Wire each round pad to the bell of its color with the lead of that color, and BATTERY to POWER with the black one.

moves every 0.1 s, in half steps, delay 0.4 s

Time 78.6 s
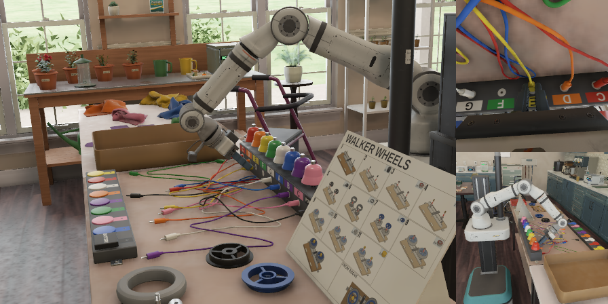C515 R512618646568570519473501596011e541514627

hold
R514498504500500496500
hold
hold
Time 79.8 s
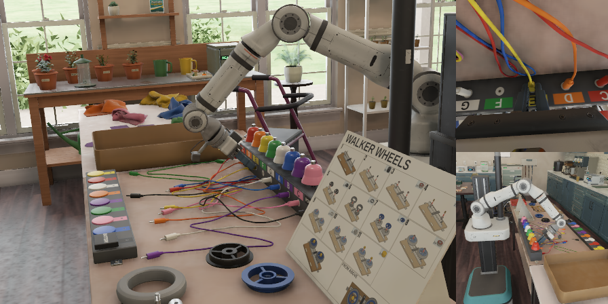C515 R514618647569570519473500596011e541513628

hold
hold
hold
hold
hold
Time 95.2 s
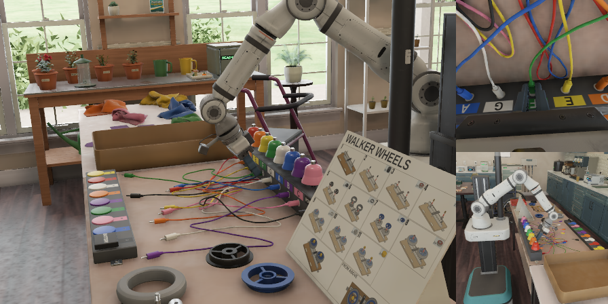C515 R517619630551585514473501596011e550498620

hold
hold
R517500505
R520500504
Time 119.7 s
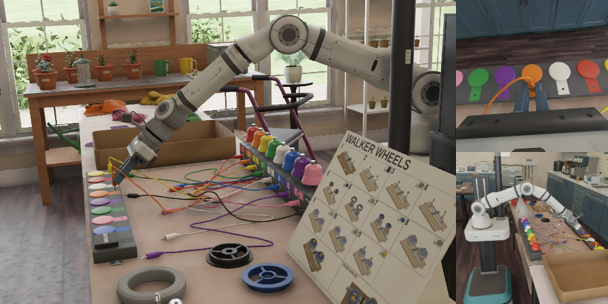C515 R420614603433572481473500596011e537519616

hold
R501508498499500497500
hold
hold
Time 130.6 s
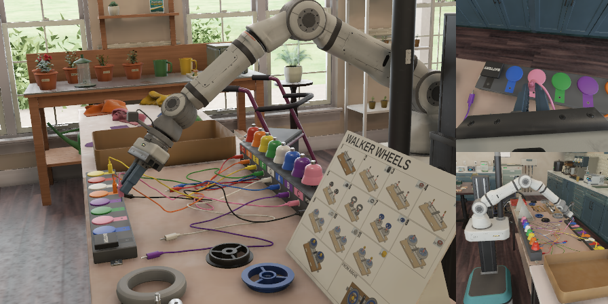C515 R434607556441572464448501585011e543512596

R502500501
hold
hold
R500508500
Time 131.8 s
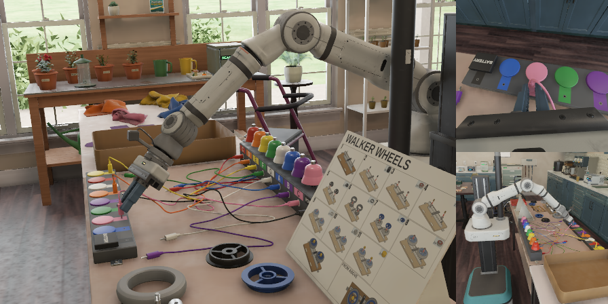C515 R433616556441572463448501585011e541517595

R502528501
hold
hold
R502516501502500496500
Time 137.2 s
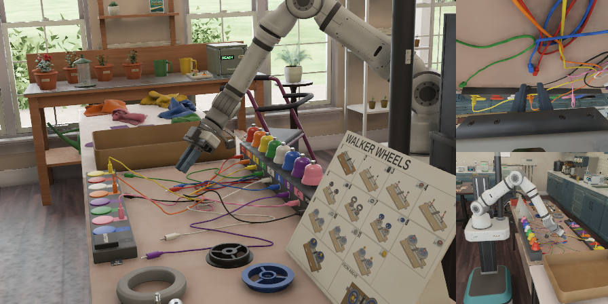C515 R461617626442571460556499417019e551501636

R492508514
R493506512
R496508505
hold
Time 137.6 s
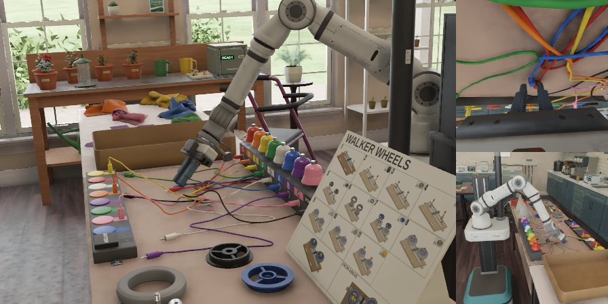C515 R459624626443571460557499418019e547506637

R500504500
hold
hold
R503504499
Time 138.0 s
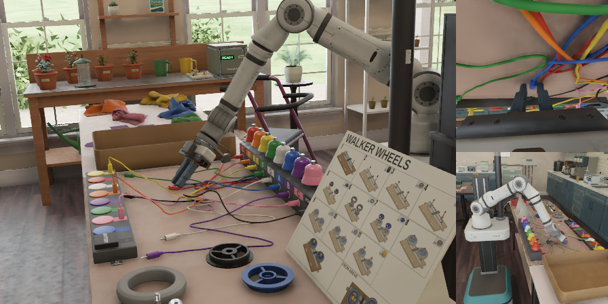C515 R458624627442571460557499418019e546507638

R506504501
R507506499
hold
hold
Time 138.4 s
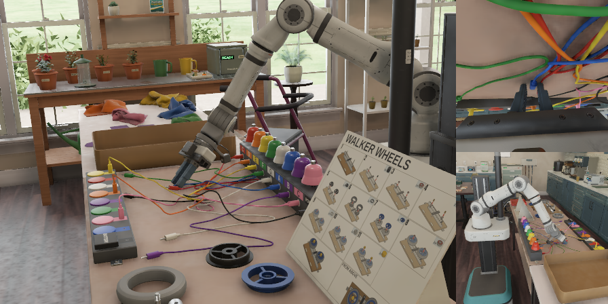C515 R458625627442571459557499418018e546508638

R503506499
R503506499500498500482
hold
hold
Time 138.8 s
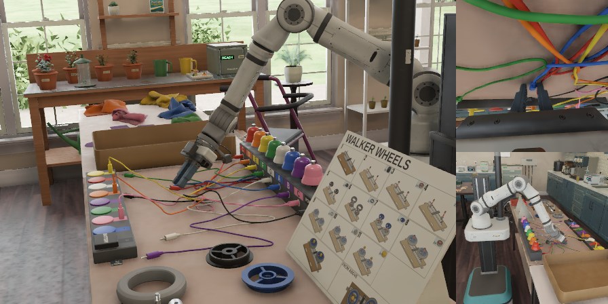C515 R459625627442571460556499417018e546507638

hold
hold
hold
hold
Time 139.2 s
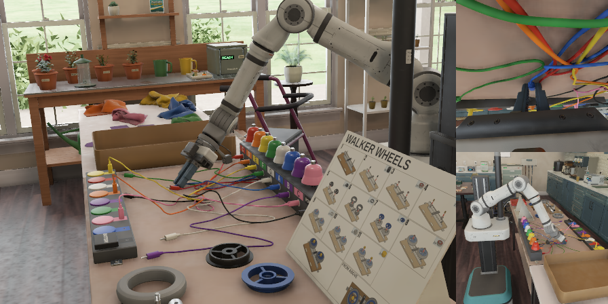C515 R459625627442570459557499418011e546507638

hold
R501492503
R501476503504500500500
R505446502509494504500
R508422497516484507500
R508412486528468515500
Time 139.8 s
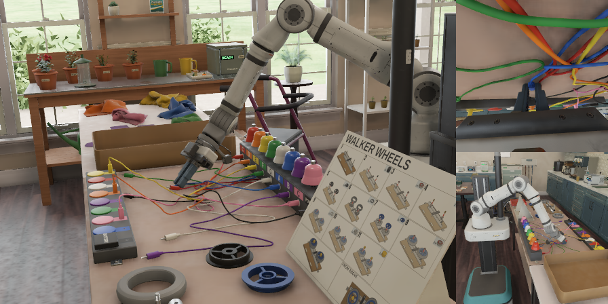C515 R460624627442571459557499418011e547507638

R506416468540452522500
R503438440551436529500
R498464416553428532500
R493486398554424535500
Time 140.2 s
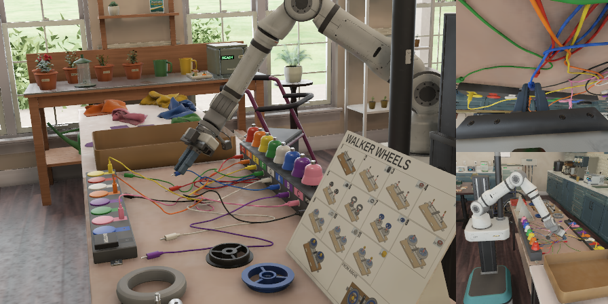C515 R461610626443572461566512426011e553497635

R491494391554422537500
R490498389554420537500
R490500389553420539500
R490500389552422541500
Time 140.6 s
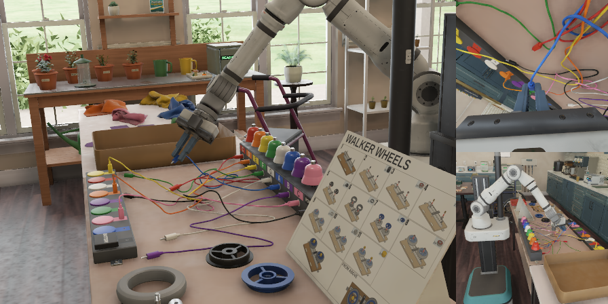C515 R460601610446574460584550479011e557491626

R492498389551422542500
R492498389551422542500
R490500389549422543500
R488498388548424545500
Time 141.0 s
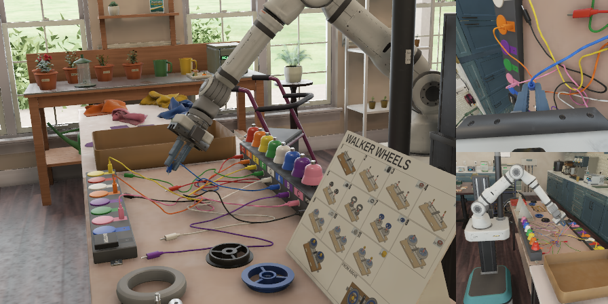C515 R458601586449575458559566547011e556492614

R483496390549426548500
R470498399549428548500
R453500409548432545500
R434504431540446538500
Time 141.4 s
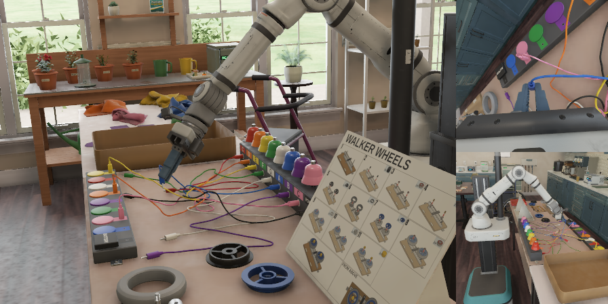C515 R456601562450574456499551586011e554495602

R426512454530462526500
R441530476517478516500
R462544487508490508500
R482540496
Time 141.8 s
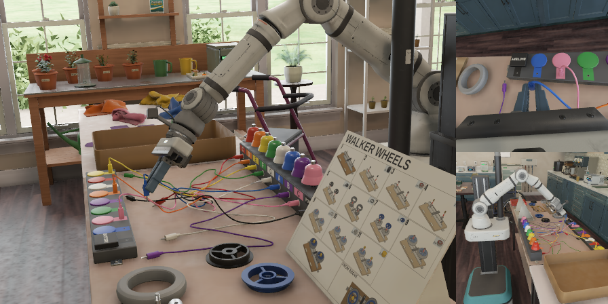C515 R447601543448573456445511583011e550503592

R494530499
R499516502
hold
R502500501500500500500
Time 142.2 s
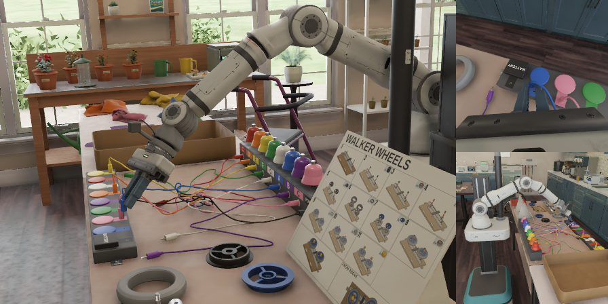C515 R438609540447573456436500577011e543515590

R502498501
hold
hold
R500510500
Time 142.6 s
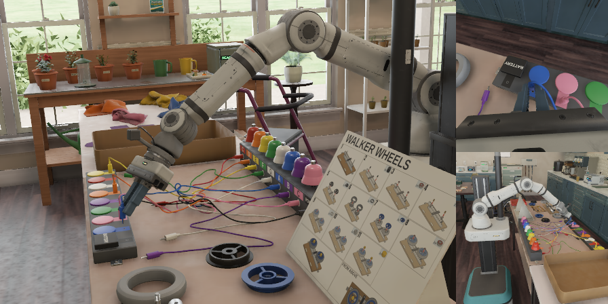C515 R438611540447573456436500577011e543516589

R500518500
R500518500
R500510500
R500512500
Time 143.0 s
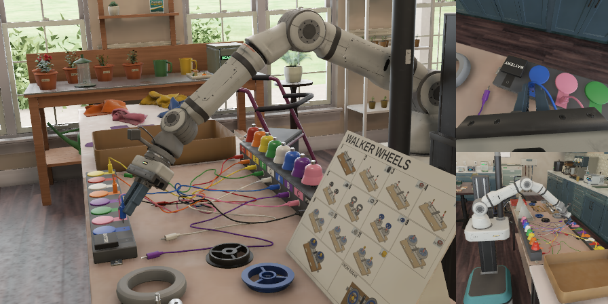C515 R438612540447573456436500577011e543517589

R500514500
R500514500
hold
hold
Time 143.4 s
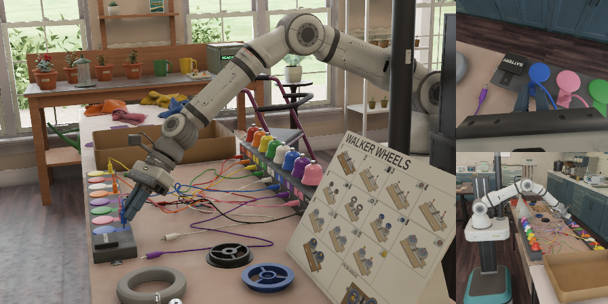C515 R438615540447572456436500577011e542518589

R500514500503500499500
R500522500
R500528500
R500534500502500496500
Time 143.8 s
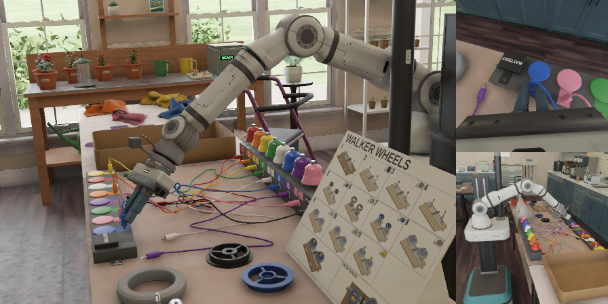C515 R438616540447572456436500577011e542519589

hold
R502526501
hold
hold
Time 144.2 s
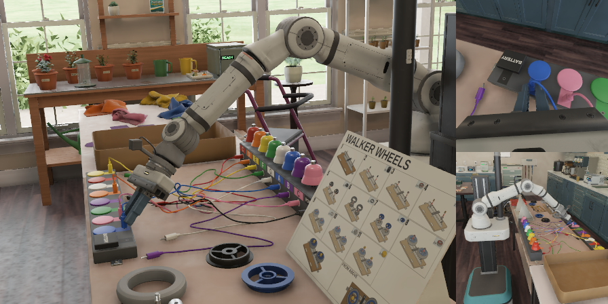C515 R438618540447572456436500577011e541521589

R502528501
R502530501
hold
hold
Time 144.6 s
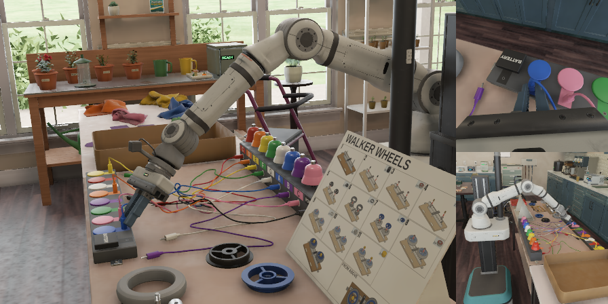C515 R438618540447572456436500577011e541521589

R502520501
R502512501502500496500
R502504501501500498500
R502500501
R502498501
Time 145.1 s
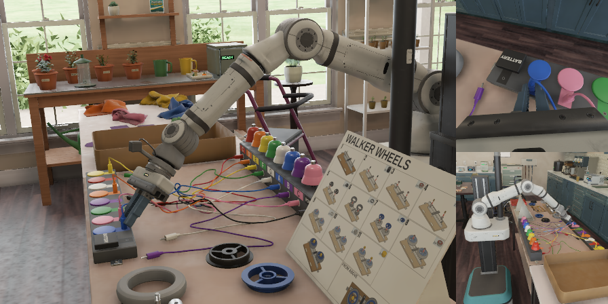C515 R438618540447572456436500577011e541521589

R502498501500500500500
hold
hold
R502498501500500500510
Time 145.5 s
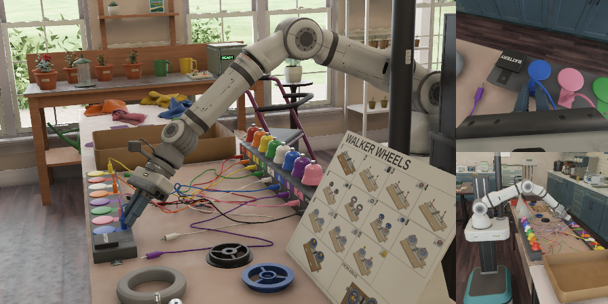C515 R438618540447573456436500577011e541520589

hold
hold
hold
hold
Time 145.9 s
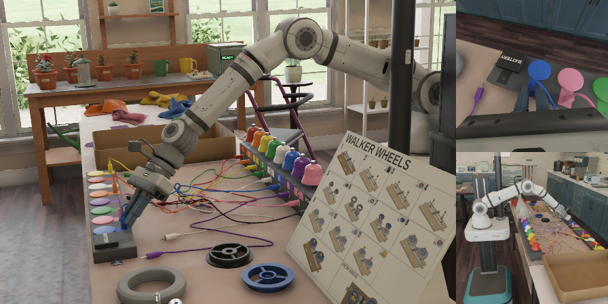C515 R438618540447572456436500577011e541520589

hold
R507490505
R514480513502498501500
R526462525509492504500
R537450536519482506514
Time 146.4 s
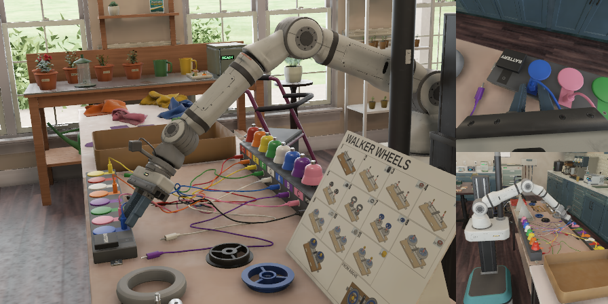C515 R438618540447572456436500577020e541520589

R543448547537468510500
R541458555553454515500
R532476560564446518500
R524490563572444516500
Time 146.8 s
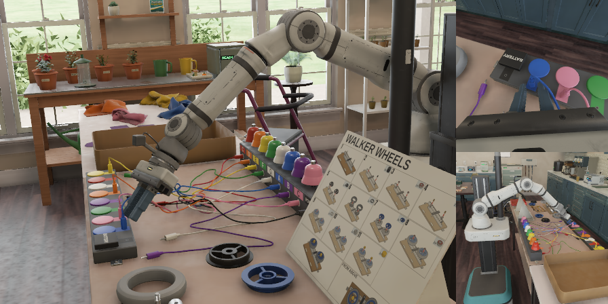C515 R442612543447573457433495574021e545511591

R518498563574442515500
R514498561574442515500
R514498561574440515500
R513496560574440515500
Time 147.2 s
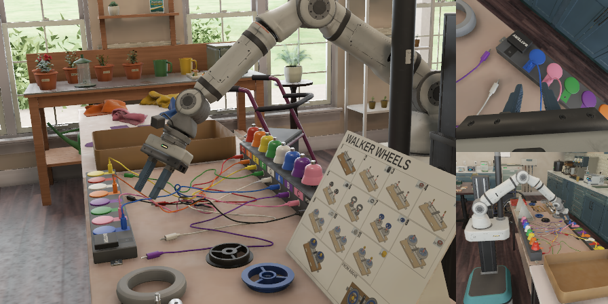C515 R449604555451582470415464539035e551501594

R513496560574440515500
R513496558572438515500
R512492558571438512500
R510492557568438510500
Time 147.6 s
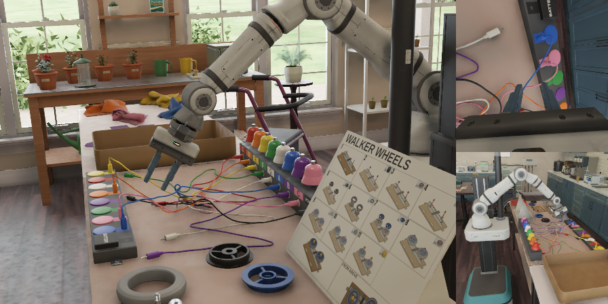C515 R453603568449586494417449476035e555496594

R509494550562440508500
R507494543552448506500
R507496529538462504500
R503496517523476503500
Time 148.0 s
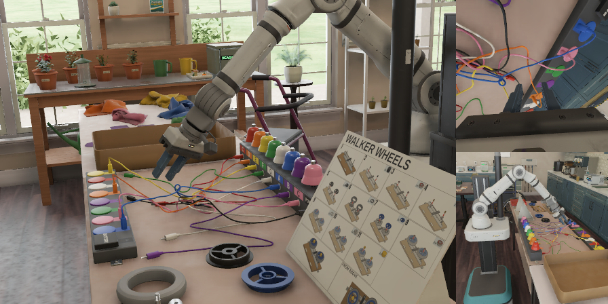C515 R456602580439579511446470422035e558493595

R500498509510488502500
R500500504504496500500
hold
hold
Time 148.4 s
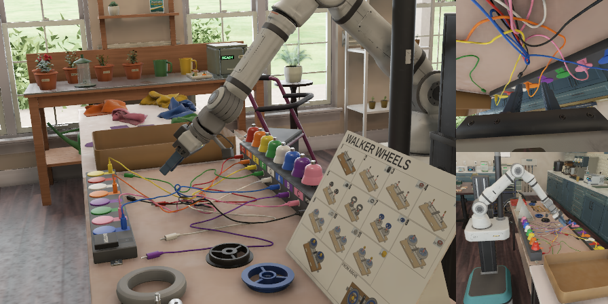C515 R457602588432572514477498403035e559491597

R497506501500502500482
R494514504
R489530504500502500500
R486542507
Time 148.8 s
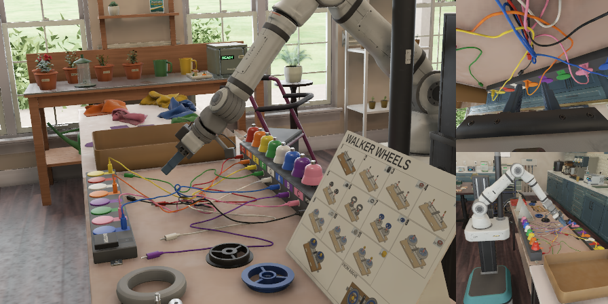C515 R457601589431571514481501402035e559491598

R484554506500502500500
R482560505499504502500
R483560503
R486554502500502500500
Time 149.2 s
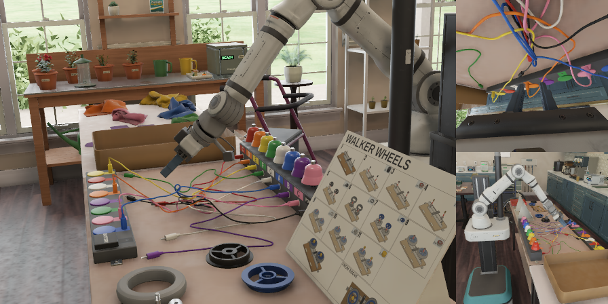C515 R456606590432571515479501402020e555495597

R489542504
R494528504
R500514511
R503504517
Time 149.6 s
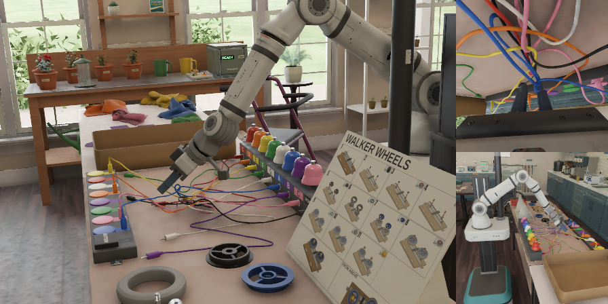C515 R452618591431571516477501403017e548504596

R502504514
R502508505
R500508500
hold
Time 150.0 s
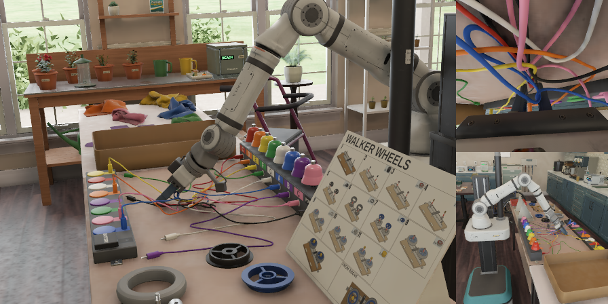C515 R451624593432571517477501403017e546507597

hold
hold
hold
R501504498
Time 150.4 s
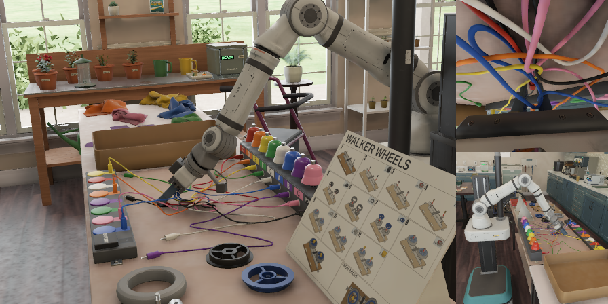C515 R451625594432571517477501403016e546508597

R502504495
R502506495
R504506495
R503506497
hold
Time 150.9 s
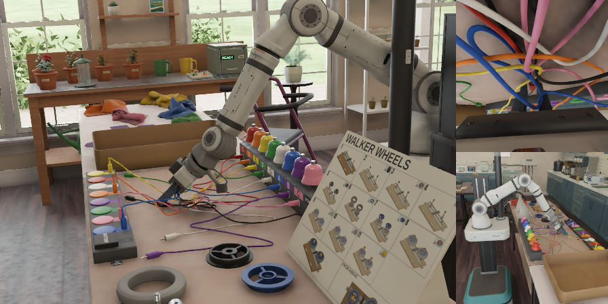C515 R451625593431571517477501403016e546508597

hold
R503506499499498497484
hold
hold
hold
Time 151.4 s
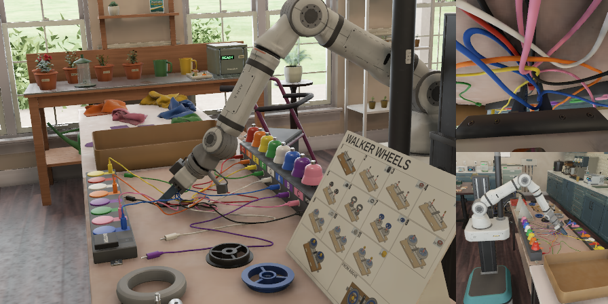C515 R452625593431571517477501403016e546508596

R502506501
hold
hold
hold
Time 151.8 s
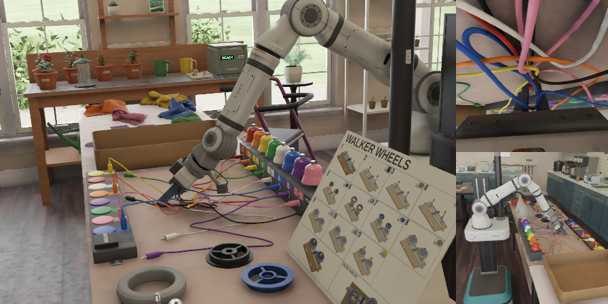C515 R452625593431571516478500403011e546508597

R504494502
R505476502
R505446502502502501500
R507426503502504501500
R506446501
R502480501
hold
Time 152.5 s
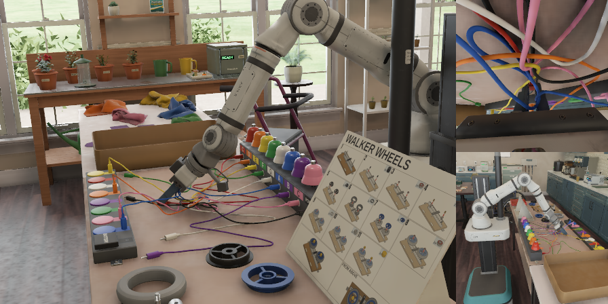C515 R452622593432571516477501403011e548504597

R500500500
hold
hold
hold
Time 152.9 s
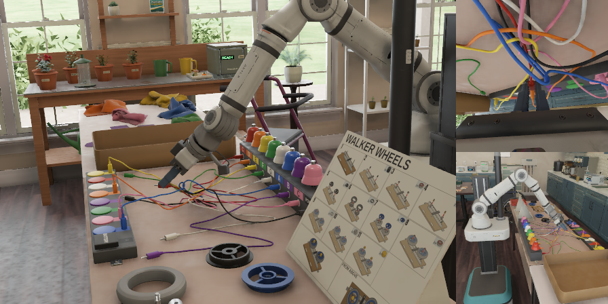C515 R453613593432571518476501403011e551499598

hold
R501458507501506503500
R503422517502512505500
R502420529503520508500
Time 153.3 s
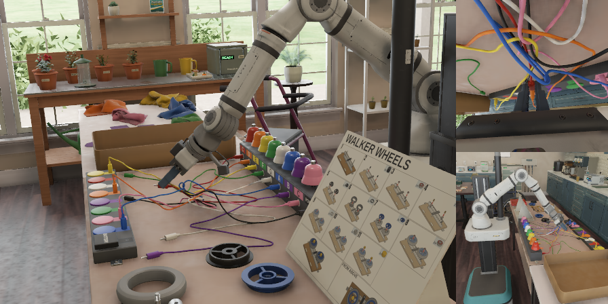C515 R453613593432571518476501403011e552499598

R495446541503524508500
R488472552502528505500
R487488560502532505500
R488498562501534503500
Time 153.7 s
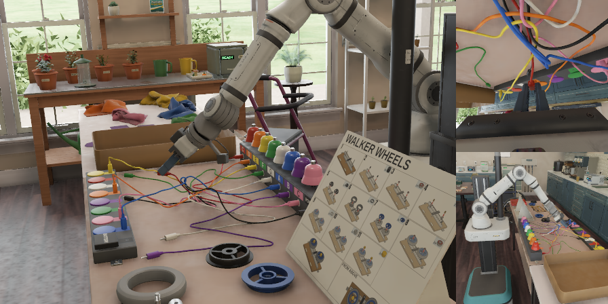C515 R454601597431568524468501405011e556493598

R486500562502532501500
R489500561501526498500
R488500562500522500500
R481500573499516502500
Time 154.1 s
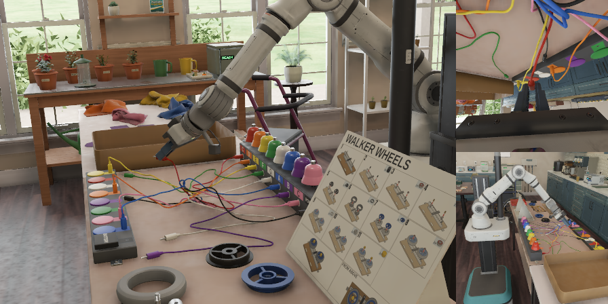C515 R451597609436566540448501415011e555494600

R476500583499510502500
R471500594491512505500
R467500595481518509500
R464504572461532518500
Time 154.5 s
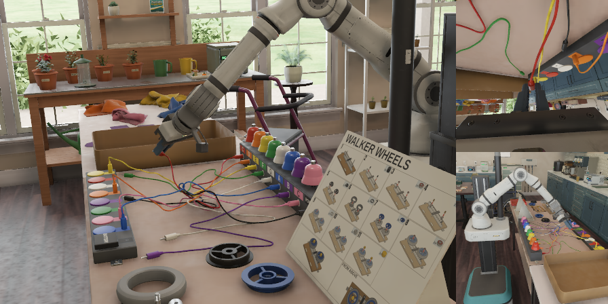C515 R447597622444566550434501425011e551498604

R462506540444546523500
R463506510433556527500
R461506494428560529500
R462506487425562530500
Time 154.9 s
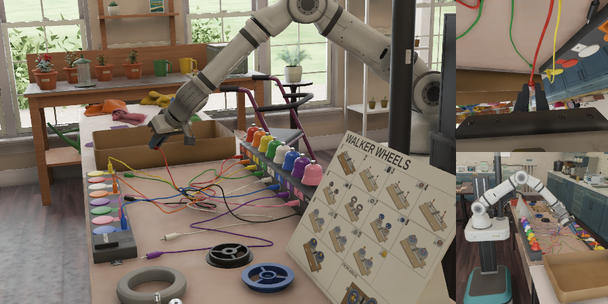C515 R440598641447570548424486436011e547502615

R462506487423562530500
R460504487422562527500
R458504486423562525500
R458504486424562523500
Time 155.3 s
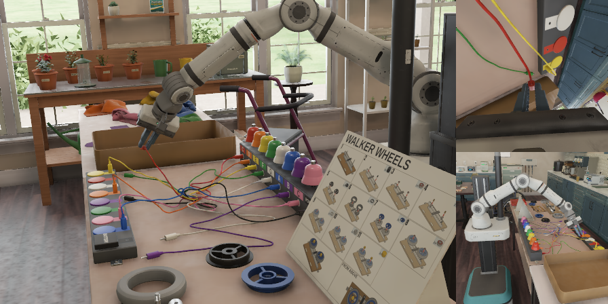C515 R432599641449580532415449491011e544507620

R460504487425560521500
R459500488423560521500
R459500488424558519500
R463504490434550515500
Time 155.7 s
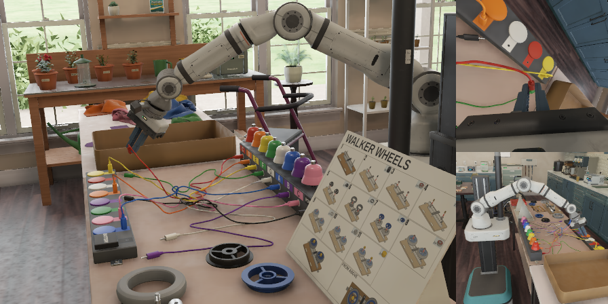C515 R423600638444582511437449559011e541513624

R466514492449538510500
R476530494468522508500
R484544497484510506500
R494544499
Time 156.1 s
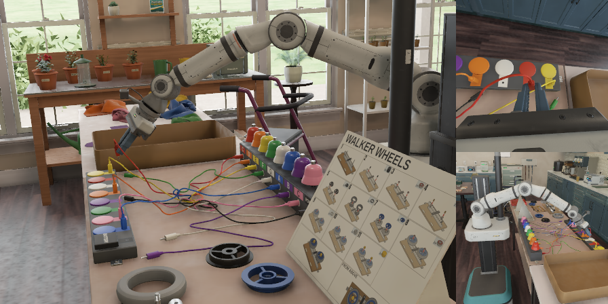C515 R415601636435576495476486596011e538519628

R498534499
R501516498500500500500
R501506498
hold
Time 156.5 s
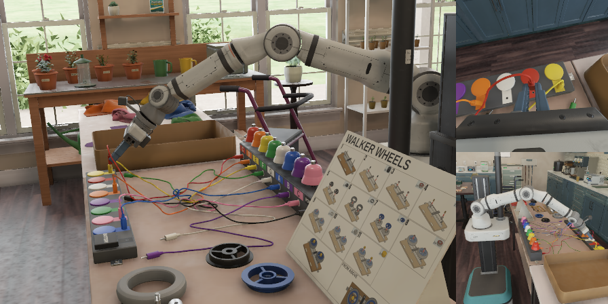C515 R411609635431572491487500599011e535527630

hold
R502508501
R501516503
R499518502
R500512500
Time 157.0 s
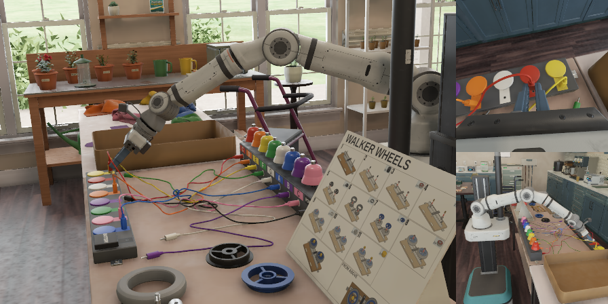C515 R411611635431572491487500599011e535528630

R501512498
R500516500501500498500
R500512500
hold
